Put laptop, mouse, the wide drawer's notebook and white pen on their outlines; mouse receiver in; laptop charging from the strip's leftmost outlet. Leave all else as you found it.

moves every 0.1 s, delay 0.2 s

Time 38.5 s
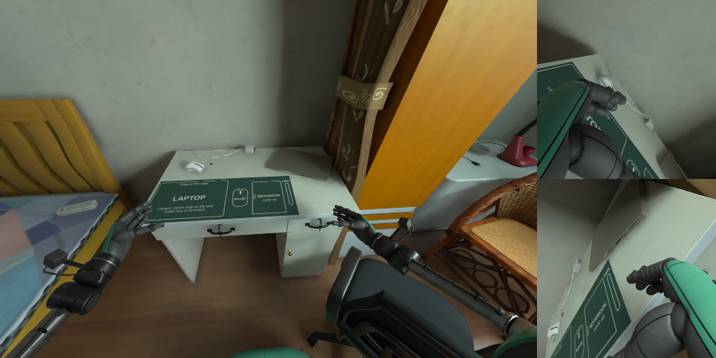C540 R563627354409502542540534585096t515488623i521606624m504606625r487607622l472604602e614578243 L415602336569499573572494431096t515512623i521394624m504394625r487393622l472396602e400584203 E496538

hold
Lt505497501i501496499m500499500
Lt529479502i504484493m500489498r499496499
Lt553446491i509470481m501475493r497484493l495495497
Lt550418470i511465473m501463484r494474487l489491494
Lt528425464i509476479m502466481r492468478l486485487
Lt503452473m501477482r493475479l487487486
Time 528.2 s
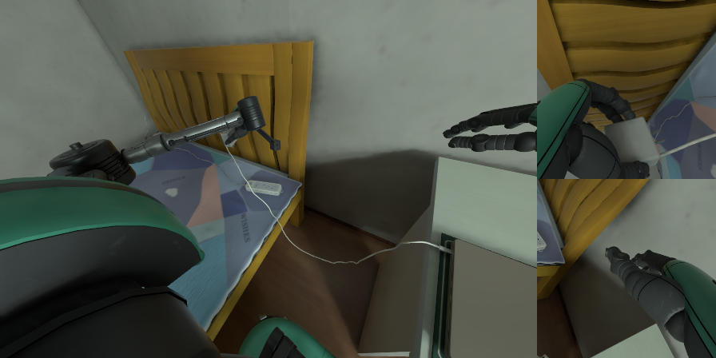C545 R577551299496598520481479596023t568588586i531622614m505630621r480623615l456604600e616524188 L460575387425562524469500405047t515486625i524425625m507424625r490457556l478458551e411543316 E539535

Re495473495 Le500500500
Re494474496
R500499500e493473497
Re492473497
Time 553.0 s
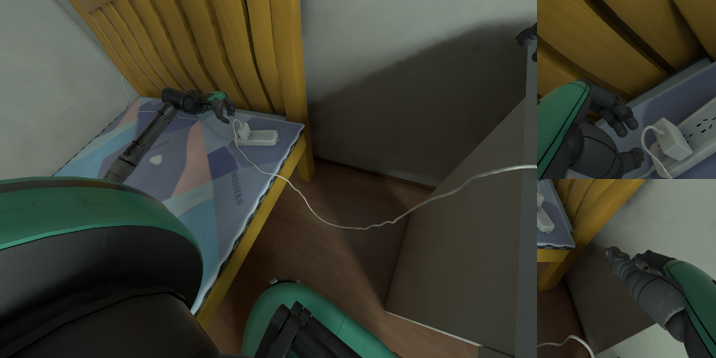C554 R561536283495598521477479595023t568588586i531622614m505630621r480623615l456604600e614526185 L433591392499597525465523409020t515471624i524436625m506436625r490460566l478461560e391555278 E539535

L487505494513509489500
L487506494513509489500
L486505494513508490500
L486505494513508490500
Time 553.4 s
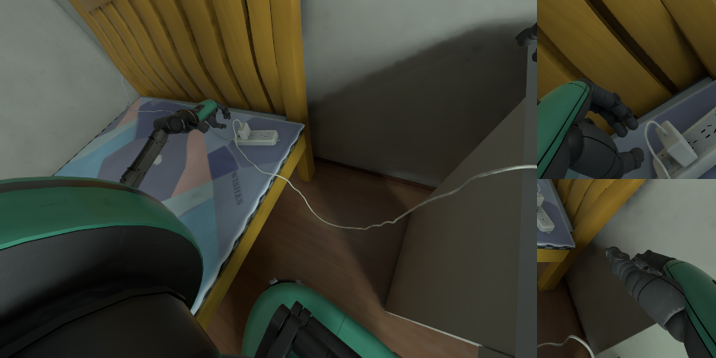C554 R561536283495598521477479595023t568588586i531622614m505630621r480623615l456604600e614526185 L429593390517589542460545420020t515471624i524436625m506436625r490460566l478461560e391562268 E539535

L492503496510506493500
L498502498
L500499500501501499500
L500499500
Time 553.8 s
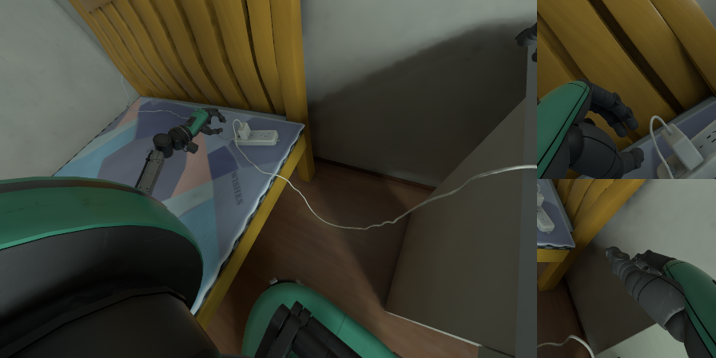C554 R561536283495598521477479595023t568588586i531622614m505630621r480623615l456604600e614526185 L424594388531579553459561432020t515471624i524436625m506436625r490460566l478461560e398572264 E539535

hold
hold
hold
Lt501500500i500498501
Lt519492499i502482502m500491503r500500502
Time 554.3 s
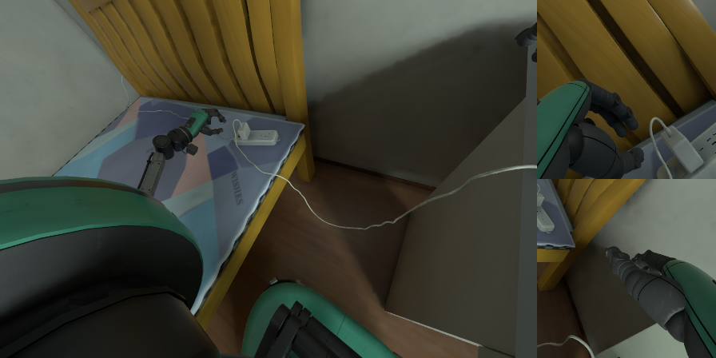C554 R561536283495598521477479595023t568588586i531622614m505630621r480623615l456604600e614526185 L424594388532579553459561432020t515471624i524436625m506436625r490460566l478461560e398572264 E539535

Lt542473489i503457496m501470506r499497524l501502508
Lt548455473i503434479m500441497r495464552l495488534
Lt530444460i501445476m498430482r493411539l486450543
Lt498447458i500467479m497443472r494405510l479424521
Lt488468474i500486488m498469478r497432480l483433495
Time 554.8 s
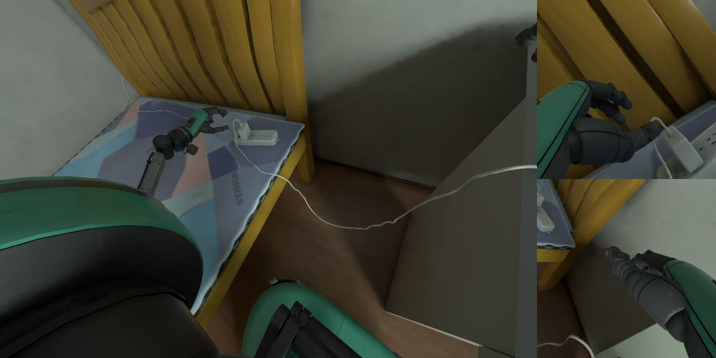C554 R561536283495598521477479595023t568588586i531622614m505630621r480623615l456604600e614526185 L424594388531579553459561432038t564439609i527381617m507392629r488445608l479458583e398572264 E539535

Lt495490490i499498498m499492493r500483490l493471489
Lt501504503i495511510m500513510r500500499l499492494
Lt498518512i491543526m499557522r501531516l502510506
Lt486530513i492574524m501594497r504577504l509545510
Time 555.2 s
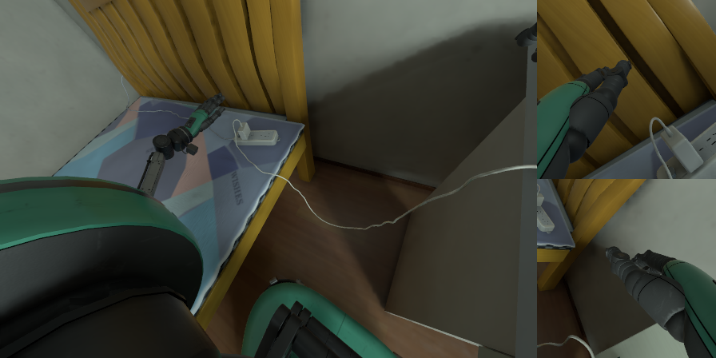C554 R561536283495598521477479595023t568588586i531622614m505630621r480623615l456604600e614526185 L424594388531579553459561432029t560399576i526361602m504350606r483363604l458386593e398572264 E539535

Lt473541505i496577512m502587463r506588471l517572486
Lt469539494m502549450r506562448l515561462
Lt477526492i500519497m501514467r503522458l514529461
Lt487515494i500504499m501501489l506504478
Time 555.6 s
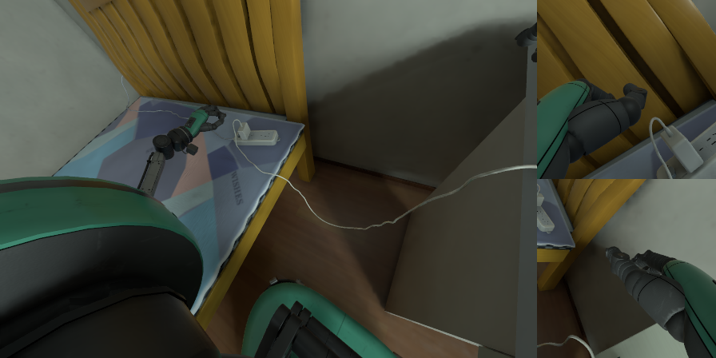C554 R561536283495598521477479595023t568588586i531622614m505630621r480623615l456604600e614526185 L424594388531579553459561432000t540434588i517438628m505451596r488451597l468449594e398572264 E539535

Lt492506498i500503499m500500496r500501495l501500493
L501504503t497502498i500504499l500500496
L504516512t498501499i500503499
L507527520l500500499
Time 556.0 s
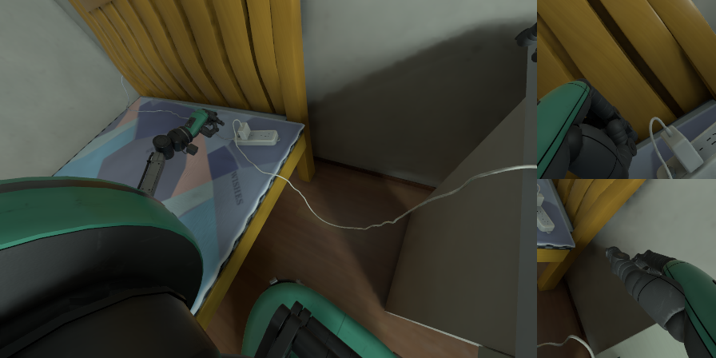C554 R561536283495598521477479595023t568588586i531622614m505630621r480623615l456604600e614526185 L424594388531579553459561432000t522455581i517450625m506456575r490460567l478461561e398572264 E539535

L507528521
L505524518
L505522516
L504520514
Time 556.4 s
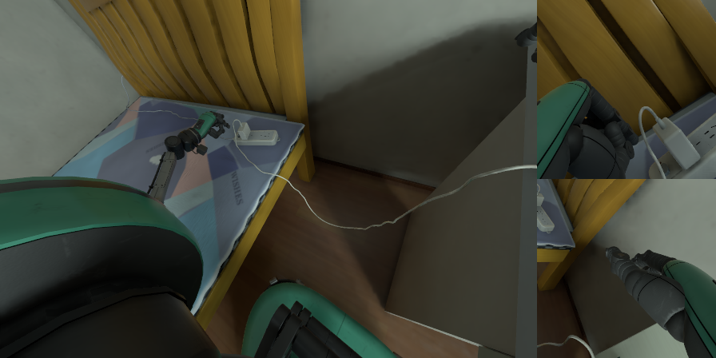C554 R561536283495598521477479595023t568588586i531622614m505630621r480623615l456604600e614526185 L427604395532579553459561432000t521456580i517453624m506456574r490460566l478461560e405576273 E539535

L503512508
L501503502
hold
hold
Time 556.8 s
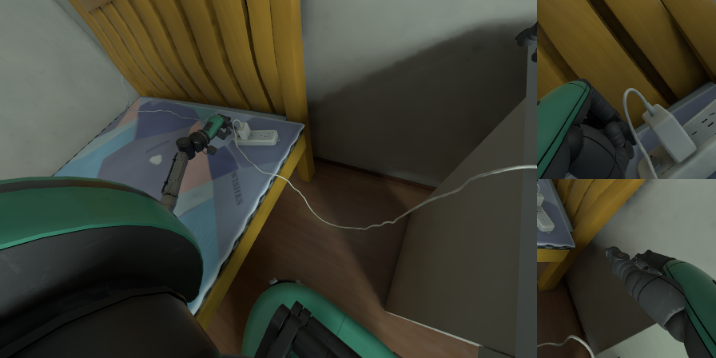C554 R561536283495598521477479595023t568588586i531622614m505630621r480623615l456604600e614526185 L428611400532579552459561432000t521456580i517453624m506456574r490460566l478461560e409578277 E539535

hold
L499506500e500501500
L498513499501499500500e504503500
L497517499
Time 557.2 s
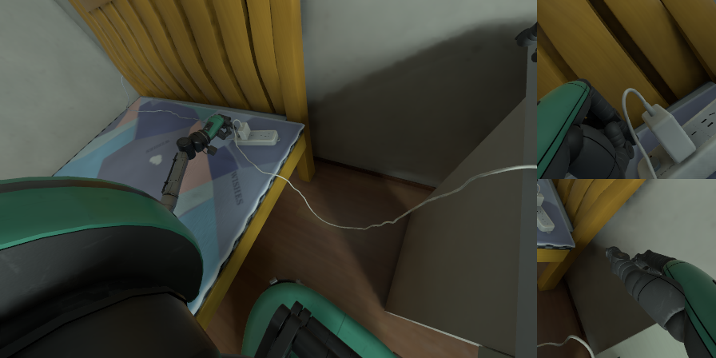C554 R561536283495598521477479595023t568588586i531622614m505630621r480623615l456604600e614526185 L428612400531579553459561432000t521456580i517453624m506456574r490460566l478461560e409578278 E539535

L498514499500499500500
L499510499
hold
hold
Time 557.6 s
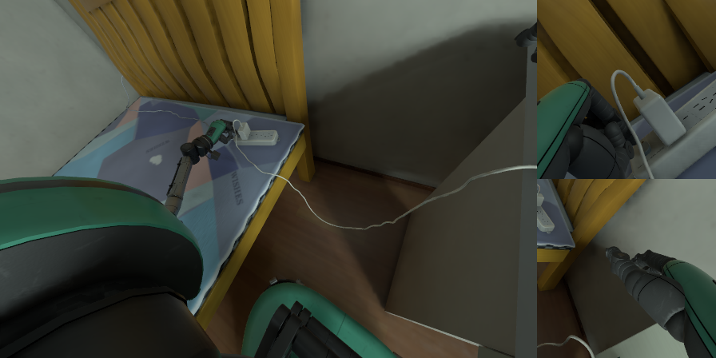C554 R561536283495598521477479595023t568588586i531622614m505630621r480623615l456604600e614526185 L427618400531579553460561432000t521456580i517453624m506456574r490460566l478461560e412580278 E539535

hold
L499500500
L499503500
L500505500
L500506500
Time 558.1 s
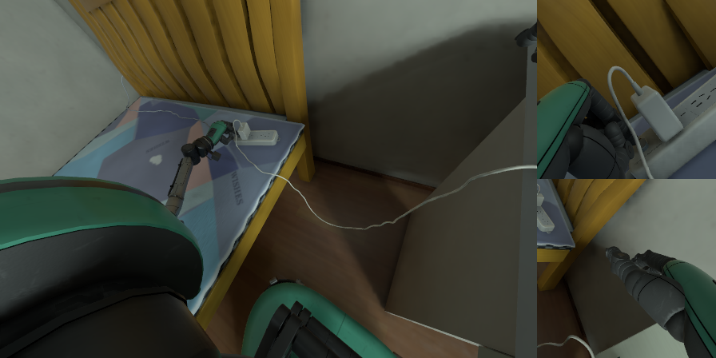C554 R561536283495598521477479595023t568588586i531622614m505630621r480623615l456604600e614526185 L427619400531579553460561432000t521456580i517453624m506456574r490460566l478461560e412580278 E539535

L500506500
L500505500
L500506499
L500507500
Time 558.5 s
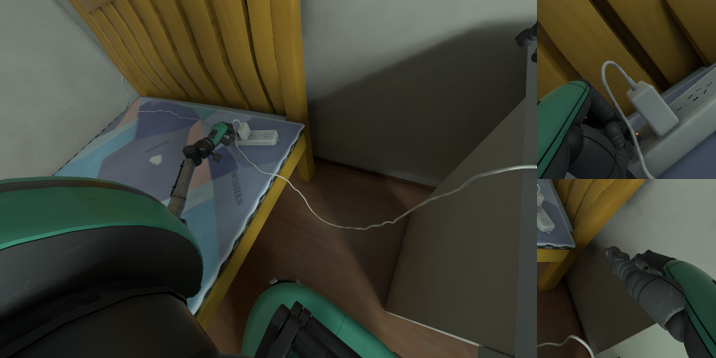C553 R561536283495598521477479595023t568588586i531622614m505630621r480623615l456604600e614526186 L427621400531579553460561432000t521456580i517453624m506456574r490460566l478461560e413580279 E539535

L500508500
L500500500500500500500
hold
hold
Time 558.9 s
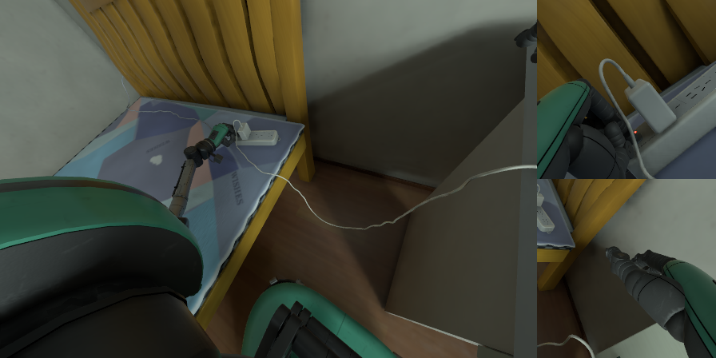C553 R561536283495598521477479595023t568588586i531622614m505630621r480623615l456604600e614526186 L427621400531579554460562432000t521456580i517452625m506456574r490460566l478461560e414581280 E539535

hold
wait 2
L500501500
L500494500
L500486499
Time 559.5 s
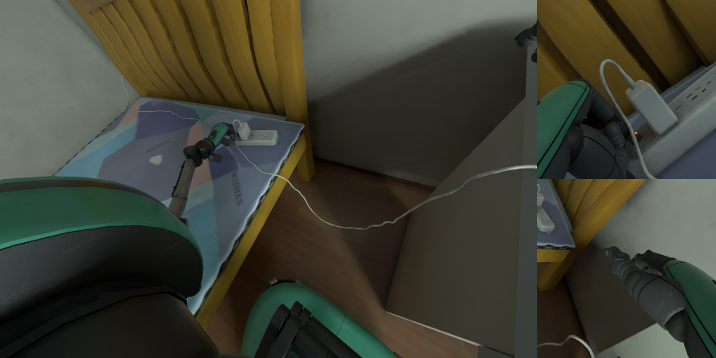C554 R561536283495598521477479595023t568588586i531622614m505630621r480623615l456604600e614526186 L427621400531579554460562432000t521456580i517452624m506456574r490460566l478461560e414581279 E539535

L500479500
L500477500
L500484500
hold
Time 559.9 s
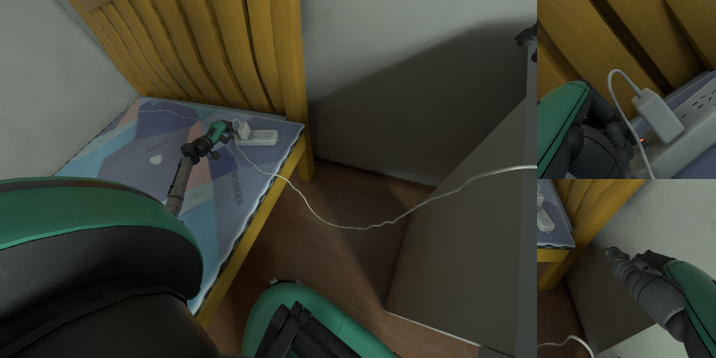C554 R561536283495598521477479595023t568588586i531622614m505630621r480623615l456604600e614526185 L427615400531579554460562432000t521456580i517453624m506456574r490460566l478461560e410579277 E539535

hold
hold
L494487495
L489474489
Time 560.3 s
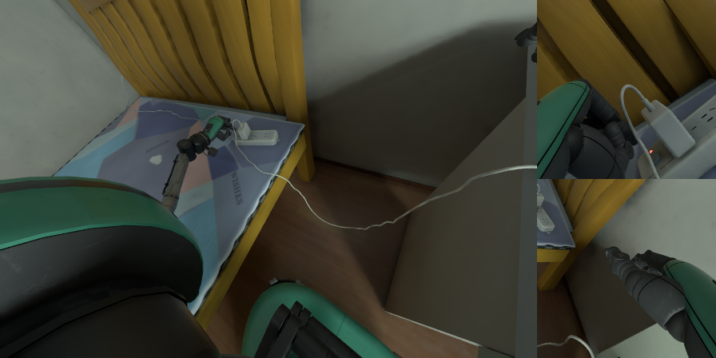C554 R561536283495598521477479595023t568588586i531622614m505630621r480623615l456604600e614526185 L427612400531579554460562432000t521456580i517453624m506456574r490460566l478461560e409578277 E539535

L487466485
L488466483e476485481
L489463478e475483476
L491459472499500500500e477483471
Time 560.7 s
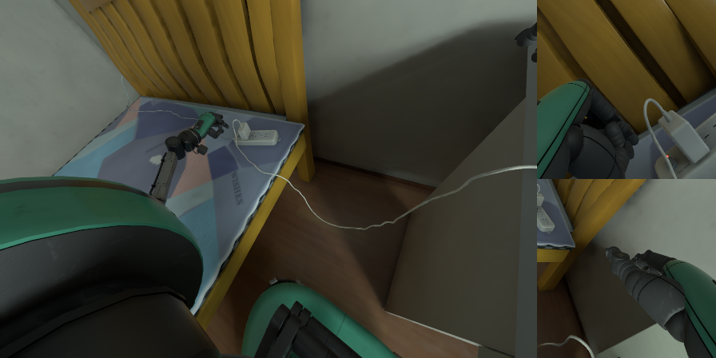C554 R561536283495598521477479595023t568588586i531622614m505630621r480623615l456604600e614526185 L422600394530579554460562432000t521456580i517453624m506456574r490460566l478461560e401574270 E539535

L492456468e481484469
L492456467e484485469
L492457467e487486470
L492457468e489487471
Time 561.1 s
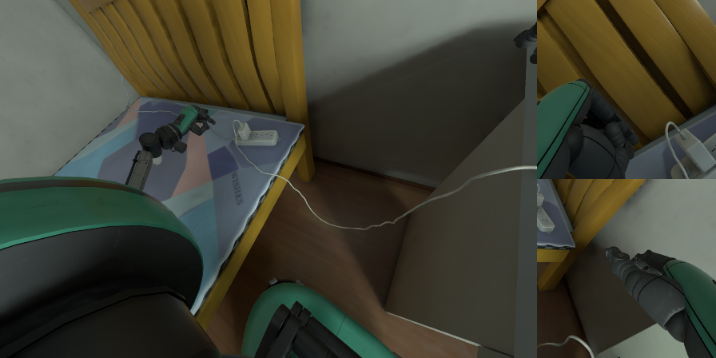C553 R561536283495598521477479595023t568588586i531622614m505630621r480623615l456604600e614526185 L419583382530579553460561432000t521456580i517453624m506456574r490460566l478461560e393567258 E539535

L492456468e492488473
L493460469e495491476
L495474480e498495485
Le499498495
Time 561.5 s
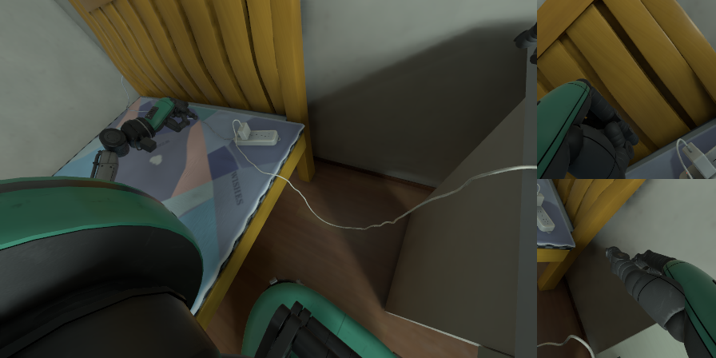C553 R561536283495598521477479595023t568588586i531622614m505630621r480623615l456604600e614526185 L416565369530579553460561432000t521456580i517453624m506456574r490460566l478461560e389562247 E539535

L499499500
hold
E499500
E486500
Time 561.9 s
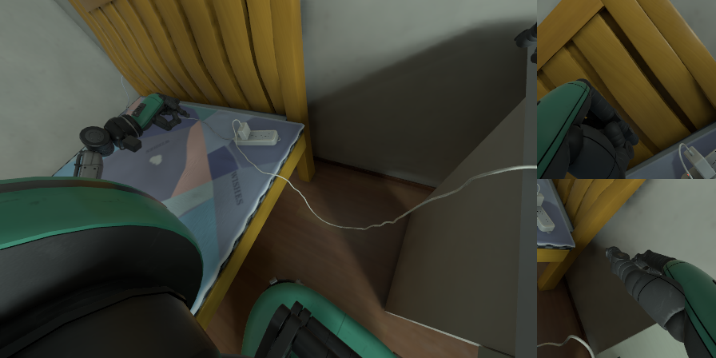C554 R561536283495598521477479595023t568588586i531622614m505630621r480623615l456604600e614526185 L416563367530579553460561432000t521456580i517453624m506456574r490460566l478461560e389561245 E539535

E462498
E430497
E397495
E370494
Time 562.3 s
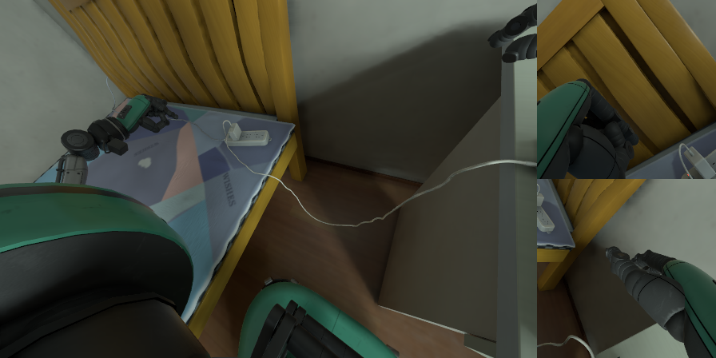C556 R554535289492598520466479592023t568588586i531622614m505630621r480623615l456604600e619525198 L401562356524579556468561428000t521456580i517453624m506456574r490460566l478461560e388561232 E532535

E350493
E339492
E338492
E348492
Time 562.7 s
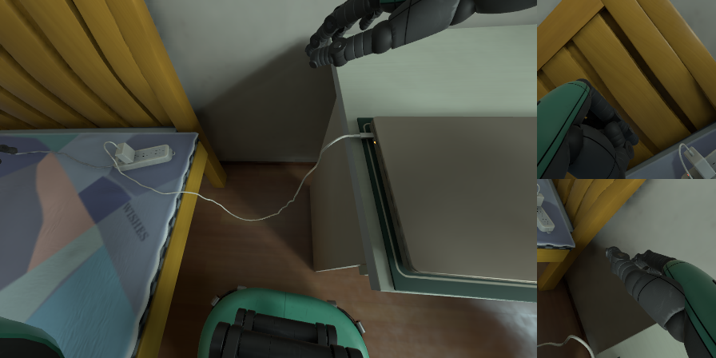C561 R516534307483598513425479562023t568588586i531622614m505630621r480623615l456604600e617523260 L350560287493579561509561421000t521456580i517453624m506456574r490460566l478461560e400559174 E499534

E366494
E393495
E426497
hold
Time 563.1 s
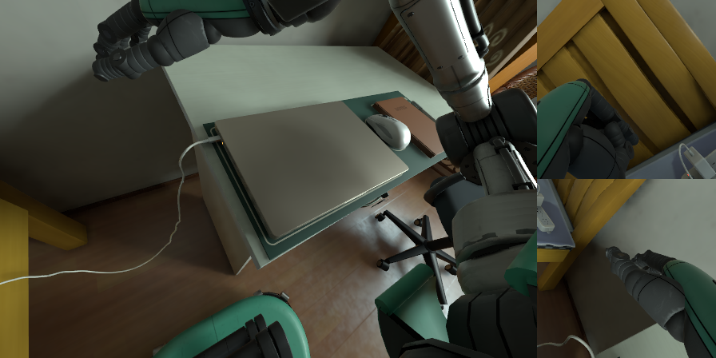C552 R473535302479598503403479515023t568588586i531622614m505630621r480623615l456604600e583525314 L340562200463579549548561437000t521456580i517453624m506456574r490460566l478461560e442561128 E465532

hold
hold
hold
hold
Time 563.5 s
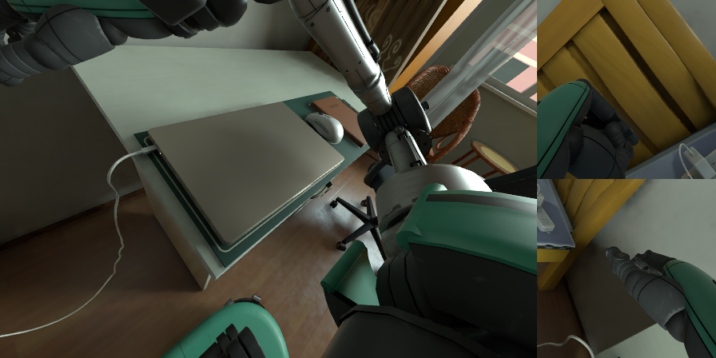C548 R463536297479598500402479502023t568588586i531622614m505630621r480623615l456604600e571526324 L345563178456579543556561444000t521456580i517453624m506456574r490460566l478461560e456562121 E457532

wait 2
Lt500500502i500497501m500500501
Lt499501516i499484504m500500510r500500503l500500501
Lt497517537i499465505m499489532r500500521l501502512
Lt495545541i501455501m498460547r498477548l499492536
Lt496550526i504461497m498447539r497442550l495461547
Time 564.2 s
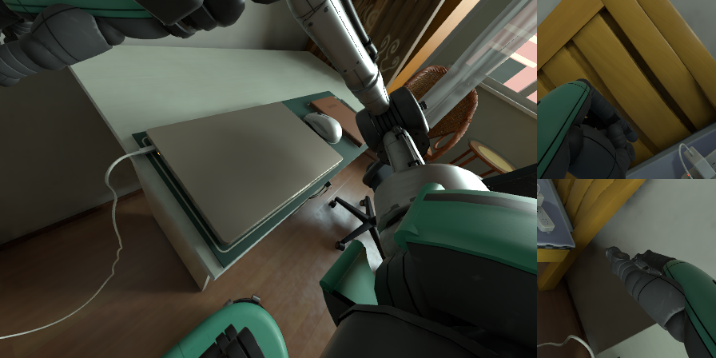C548 R463536297479598500402479501023t568588586i531622614m505630621r480623615l456604600e571526324 L346563177456579543556561444000t520457598i516437628m506456587r490461573l478462563e456562121 E457532

Lt497541507i504472495m499451519r498440532l493435529
Lt499520498m500472503r500455508l496447508
Lm500487499r500481499l499470494
Lr500492499l500490496
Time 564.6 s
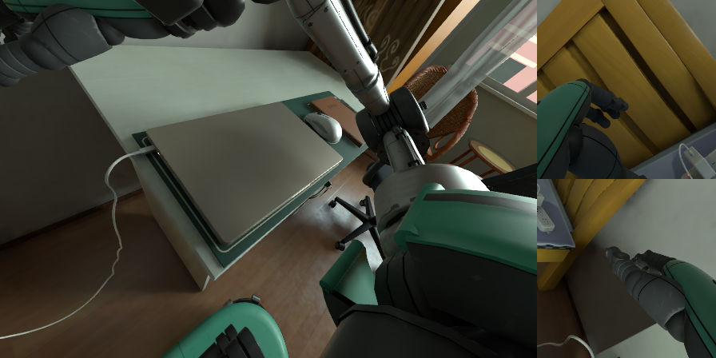C548 R463536297479598500402479501023t568588586i531622614m505630621r480623615l456604600e571526324 L346563177456579543556561444096t515510624i520399626m504399626r487401623l472406607e456562121 E457532

Li501497499r500497499l500495497
hold
hold
hold
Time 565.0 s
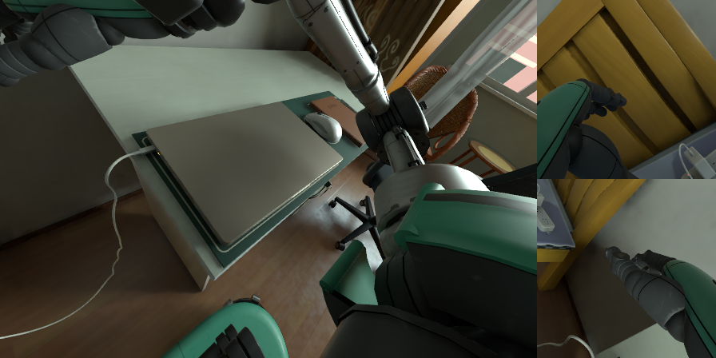C548 R463536297479598500402479501023t568588586i531622614m505630621r480623615l456604600e571526324 L346563177456579543556561444096t515512623i521396625m504394625r487393622l472395602e456562121 E457532

hold
hold
hold
hold
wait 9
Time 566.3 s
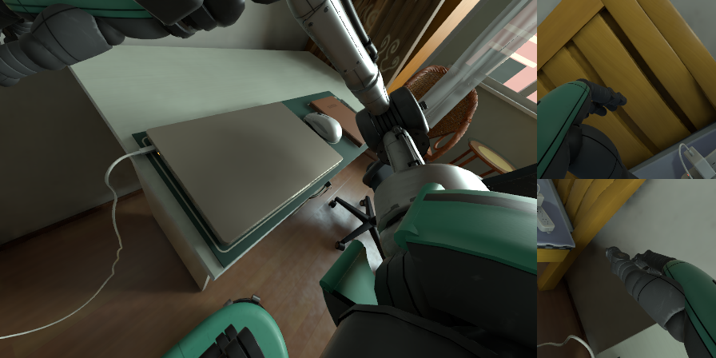C548 R463536297479598500402479501023t568588586i531622614m505630621r480623615l456604600e571526324 L346563177456579543556561444096t515512623i521396625m504394625r487393622l472395602e456562121 E457532

hold
hold
hold
hold
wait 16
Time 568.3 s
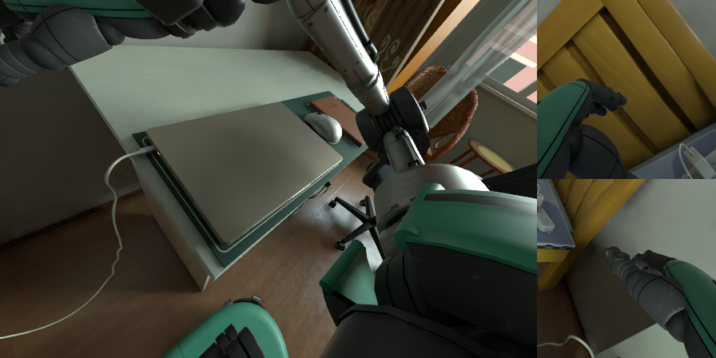C548 R463536297479598500402479501023t568588586i531622614m505630621r480623615l456604600e571526324 L346563177456579543556561444096t515512623i521396625m504394625r487393622l472395602e456562121 E457532

hold
hold
hold
hold
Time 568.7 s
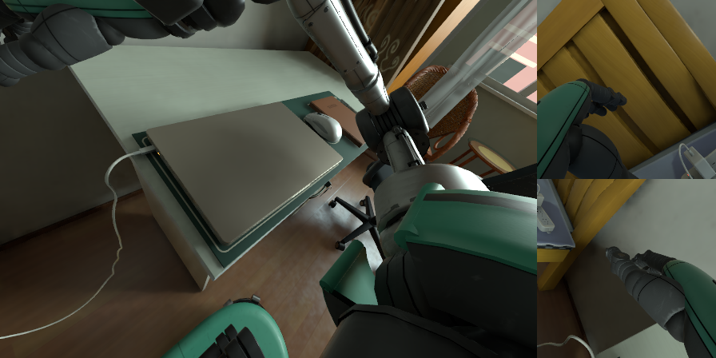C548 R463536297479598500402479501023t568588586i531622614m505630621r480623615l456604600e571526324 L346563177456579543556561444096t515512623i521396625m504394625r487393622l472395602e456562121 E457532

hold
hold
